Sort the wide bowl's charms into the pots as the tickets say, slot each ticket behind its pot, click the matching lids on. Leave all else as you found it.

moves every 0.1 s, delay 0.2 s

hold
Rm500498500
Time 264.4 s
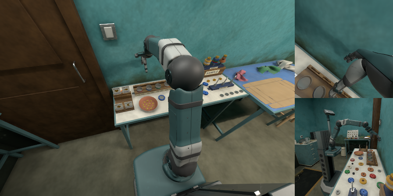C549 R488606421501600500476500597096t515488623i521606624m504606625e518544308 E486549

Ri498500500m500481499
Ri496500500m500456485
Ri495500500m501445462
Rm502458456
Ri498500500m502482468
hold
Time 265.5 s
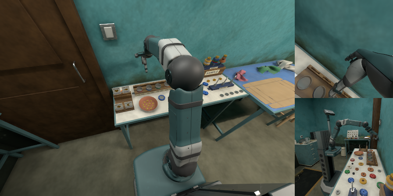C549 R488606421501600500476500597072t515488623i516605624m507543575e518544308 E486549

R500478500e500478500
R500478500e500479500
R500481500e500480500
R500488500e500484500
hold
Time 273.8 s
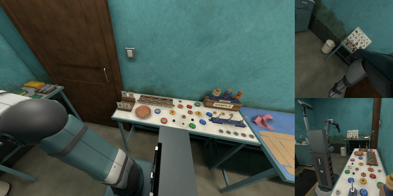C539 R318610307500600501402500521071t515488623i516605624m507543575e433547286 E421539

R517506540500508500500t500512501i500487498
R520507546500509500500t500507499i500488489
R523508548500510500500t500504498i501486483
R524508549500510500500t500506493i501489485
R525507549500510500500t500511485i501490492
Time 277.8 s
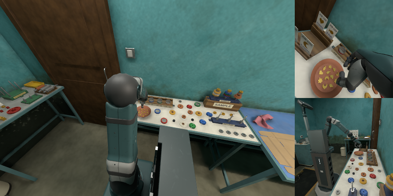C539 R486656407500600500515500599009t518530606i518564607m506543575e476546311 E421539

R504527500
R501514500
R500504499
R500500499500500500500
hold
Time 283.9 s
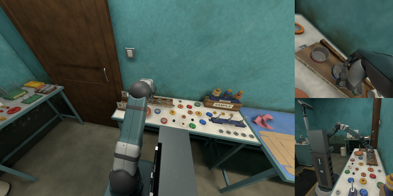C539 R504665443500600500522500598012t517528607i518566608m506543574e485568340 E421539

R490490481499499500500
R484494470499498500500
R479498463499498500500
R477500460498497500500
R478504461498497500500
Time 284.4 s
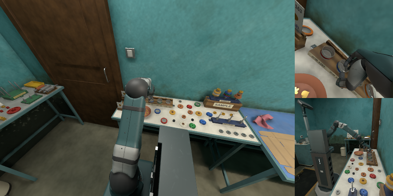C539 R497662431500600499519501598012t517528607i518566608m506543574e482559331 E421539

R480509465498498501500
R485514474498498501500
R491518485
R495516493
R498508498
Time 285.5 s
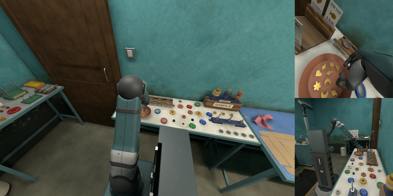C539 R488670414499600496516504599012t517528607i518566608m506543574e478554326 E421539

R496507496498507505500
R497511497499505504500
R498513499499503502500
R499510500
R500506500
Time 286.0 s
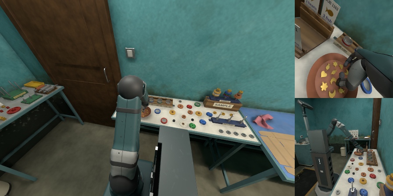C539 R486674413490599494526508596012t517528607i518566608m506543574e478555328 E421539

hold
hold
R501501498
R501501496i499501500
R502501492
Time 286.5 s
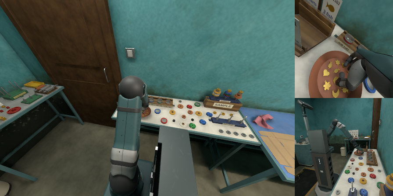C539 R486676413490599494526508596012t517528607i518565608m506543574e478556329 E421539

R503501489500501500500
R503501487
R503500487500501500500
R502497492
R501493499
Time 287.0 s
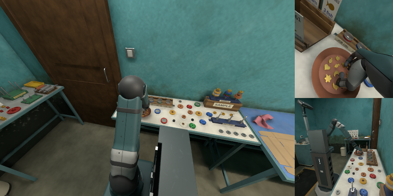C539 R487676408490599494527508596012t517528607i517566607m506543574e479554326 E421539

R502490503500499499500
R504490505502497497500
R505494506503495496500
R506497508503494495500
R506498507503494495500
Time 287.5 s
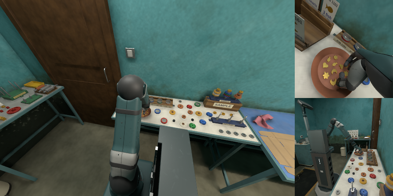C539 R488672408493600496525505597012t517528607i517566608m506543574e479552324 E421539

R505499505503496496500
R503499503502498498500
hold
hold
hold
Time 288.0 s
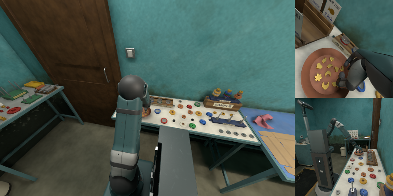C539 R491671411500600500518500598012t517528607i517566608m506543574e479553324 E421539

R496505500500499500500
R492510501500498500500
R493512502
R496510501500499500500
R498508500
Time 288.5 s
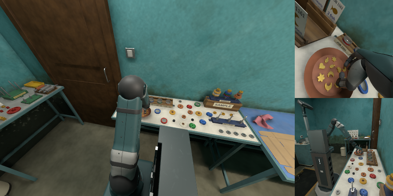C539 R489675411500600500516500599012t517528607i517566608m506543574e479554326 E421539

R499506500
R500504500
R500503500
hold
R500502500
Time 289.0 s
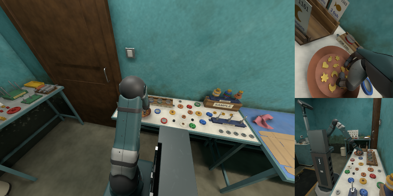C539 R488678412500600500516500599012t517528607i517566607m506543574e479556329 E421539

Ri500499501
hold
Rt500505500i500495501
R500500499
R500498499i500495500
Ri501495500
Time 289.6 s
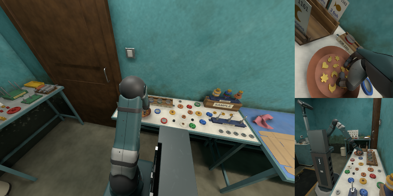C539 R488678411500600500516500599007t517531607i518562608m506543574e479556328 E421539

Rt501502500i501495500
Rt500499500i500499500
R500499500t500500498i500498498m500500499
R500499500t500502498i500497497m500500497
R500499500t501503498i501496498
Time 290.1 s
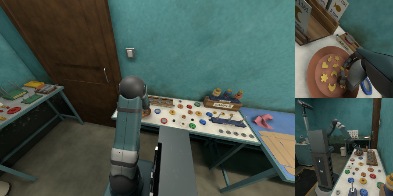C539 R488677411500600500516500599004t518532606i518559608m506543574e479555328 E421539

Rm500500497
Rt500502499m500500497
Rt499501500i500497499m500500497
Rt499500500m500500497
R500499500m500501498
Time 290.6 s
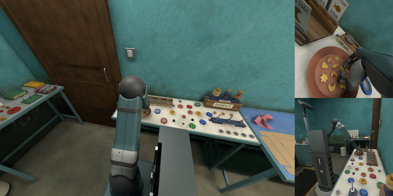C539 R488677411500600500516500599003t518533606i518558608m507543569e479555328 E421539

R500497500m500501500
R500493500t500501499
R500486500
R501478501
R504471509500501500500
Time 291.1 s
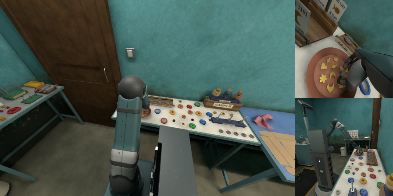C539 R488673411500600500516500599004t518533607i518558608m507544568e479554326 E421539

R509468519
R515477531500502500500
R519489540500502500500
R521497545500502500500
R522500544500502500500
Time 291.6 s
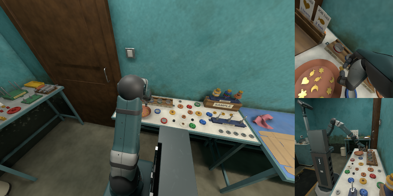C539 R494661424500600500518500598004t518533607i518558608m507544568e480554326 E421539

R519503538501502500500
R516506531501502500500
R511510521t500503499i501497499m500500499
R506511511t500503498
R502507504m500500498
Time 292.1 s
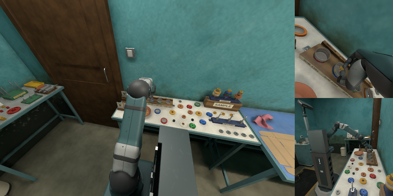C539 R504663443500600499521501598004t518533607i518558608m507544568e485567339 E421539

R501503501t500502499i500497499m500500499
Rm500500501
hold
Rt500501499
Ri500499500m500500499
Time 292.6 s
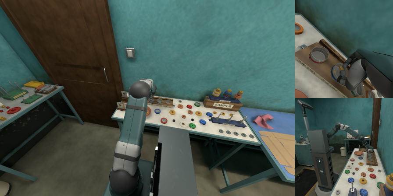C539 R504665444500600500522500598003t518533607i518558609m507544567e485568340 E421539

Rt500499500i500501500
Rt500496502i500504500
Rt500494501i500506499
Rt500496500i499507499m500500503
Rm500499505
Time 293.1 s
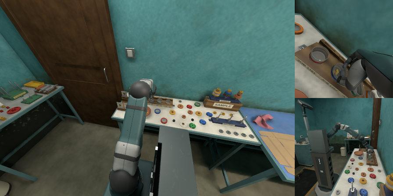C539 R504665444500600500522500598008t518530608i518562609m507544566e485568340 E421539

Ri500502500m500500506
Rm500500505
hold
R499499499i500499500
R497494494
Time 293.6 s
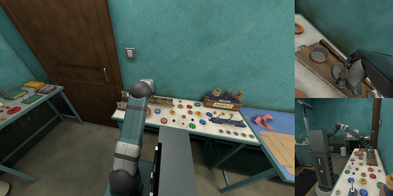C539 R504665444500600500522500598012t518528607i518566608m507544573e485568340 E421539

R493489486499500500500
R487491474498499500500
R483496464498498500500
R480498459497498501500
R478499456496498501500
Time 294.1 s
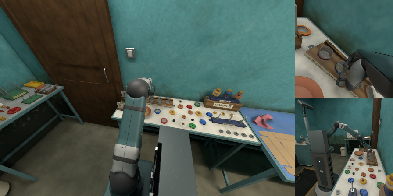C539 R499662433500600498520502598012t518528607i518565608m507544574e482560333 E421539

R478501456497497501500
R478503456497497500500
R480507460496497501500
R483512467
R488516478498498500500
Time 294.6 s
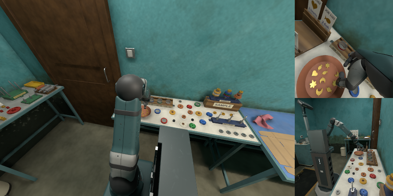C539 R488663410499600493515507599012t518528607i518565608m507544574e477550320 E421539

R493517487
R497511494
R499504499499500500500
hold
hold
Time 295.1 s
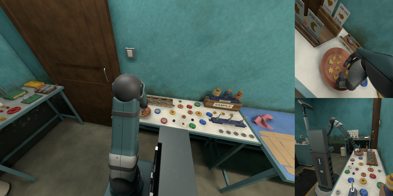C539 R484670403499600491513509599012t518528607i518565608m507544574e477550319 E421539

hold
hold
R498501499497500501500t500501499i500499499
R497503498494500501500t500504499i500497499m500500498
R496505497492499501500t500501500i500499500m499500500
R496507497491499501500t500503499i500498499m500500499
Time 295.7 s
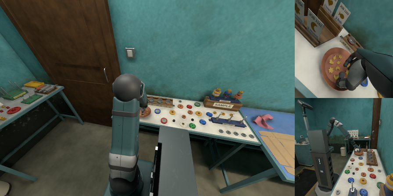C539 R484670403498599488513512598011t518529606i518565607m507544574e477550320 E421539

R498510498494500501500t500503500i500498500m500500502
R499512499t500501500i500499500m500500501
R500510499499500500500t500502499i501497499m500500498
R500506500t500499500i500499500m500500501
Rt500502499i500498499m500500499
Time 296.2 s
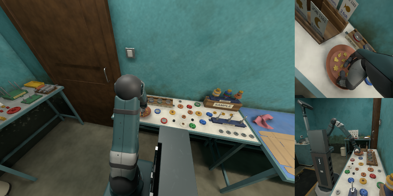C539 R482675401497597478512522597006t518532606i518562607m506544574e477553325 E421539

R500501500t500500501i500501501m500500502
R501501501t500502499i500499500m500500499
R501501503t500502499i500498500m500500497
R503501506t499499501i499501502m500500501
R505500510500501500500i499503503
